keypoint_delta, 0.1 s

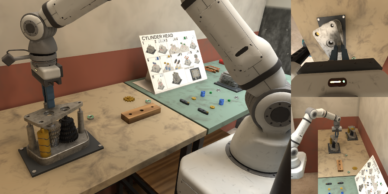R -270 337 650, 1 100 0, -64 0 77, 12. Base. Camera 496, 2 42 91, 100 -6 0

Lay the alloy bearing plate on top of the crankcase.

R500510501494499508508499490
